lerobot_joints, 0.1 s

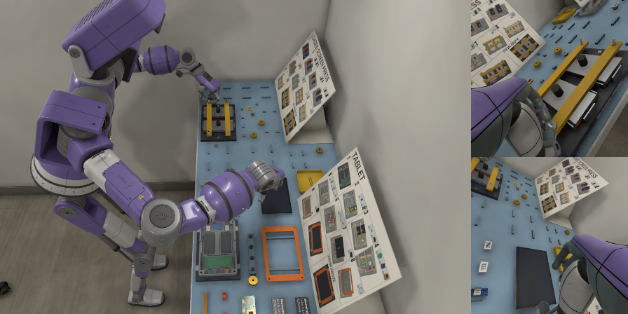R joints 87 47 -74 87 90 -54 -27, 551 -146 123, 0 0 -100, 51 86 0, 36, tips 15 11 112, 15 82 114, 6 43 74, -10 40 66. L joints -5 44 27 107 70 -65 -33, 351 412 33, -2 -3 -100, -92 40 1, 5, tips 18 -32 107, 19 -59 109, 6 -45 64, -10 -42 58. Torso joints 476. Base. Camera 429 -907 1112, 2 68 -74, 100 -2 0
{"right_j1.pos": 86.7, "right_j2.pos": 46.6, "right_j3.pos": -73.6, "right_j4.pos": 86.9, "right_j5.pos": 89.5, "right_j6.pos": -53.8, "right_j7.pos": -26.7, "right_grip.pos": 38, "right_thumb_x.pos": 14.8, "right_thumb_y.pos": 11.5, "right_thumb_z.pos": 112.2, "right_index_x.pos": 15.3, "right_index_y.pos": 82.2, "right_index_z.pos": 113.6, "right_middle_x.pos": 6.0, "right_middle_y.pos": 43.4, "right_middle_z.pos": 74.3, "right_ring_x.pos": -10.2, "right_ring_y.pos": 40.0, "right_ring_z.pos": 65.9, "left_j1.pos": -5.1, "left_j2.pos": 44.4, "left_j3.pos": 27.1, "left_j4.pos": 106.9, "left_j5.pos": 70.4, "left_j6.pos": -65.0, "left_j7.pos": -32.5, "left_grip.pos": 5, "left_thumb_x.pos": 17.8, "left_thumb_y.pos": -32.3, "left_thumb_z.pos": 106.7, "left_index_x.pos": 18.7, "left_index_y.pos": -59.0, "left_index_z.pos": 108.5, "left_middle_x.pos": 6.2, "left_middle_y.pos": -44.7, "left_middle_z.pos": 64.4, "left_ring_x.pos": -9.8, "left_ring_y.pos": -41.9, "left_ring_z.pos": 57.6, "t1.pos": 476.0, "forward.pos": 0.0, "left.pos": 0.0, "turn_left.pos": 0.0}

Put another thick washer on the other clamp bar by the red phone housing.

{"right_j1.pos": 86.7, "right_j2.pos": 46.6, "right_j3.pos": -73.6, "right_j4.pos": 86.9, "right_j5.pos": 89.5, "right_j6.pos": -53.8, "right_j7.pos": -26.7, "right_grip.pos": 38, "right_thumb_x.pos": 14.8, "right_thumb_y.pos": 11.4, "right_thumb_z.pos": 112.2, "right_index_x.pos": 14.6, "right_index_y.pos": 82.0, "right_index_z.pos": 113.0, "right_middle_x.pos": 6.0, "right_middle_y.pos": 43.4, "right_middle_z.pos": 74.4, "right_ring_x.pos": -10.2, "right_ring_y.pos": 40.1, "right_ring_z.pos": 65.2, "left_j1.pos": -5.1, "left_j2.pos": 44.4, "left_j3.pos": 27.1, "left_j4.pos": 106.9, "left_j5.pos": 70.3, "left_j6.pos": -65.0, "left_j7.pos": -32.5, "left_grip.pos": 1, "left_thumb_x.pos": 16.8, "left_thumb_y.pos": -33.3, "left_thumb_z.pos": 105.7, "left_index_x.pos": 18.7, "left_index_y.pos": -56.0, "left_index_z.pos": 106.6, "left_middle_x.pos": 6.2, "left_middle_y.pos": -44.8, "left_middle_z.pos": 64.3, "left_ring_x.pos": -9.8, "left_ring_y.pos": -41.1, "left_ring_z.pos": 58.0, "t1.pos": 475.9, "forward.pos": 0.0, "left.pos": 0.0, "turn_left.pos": 0.0}
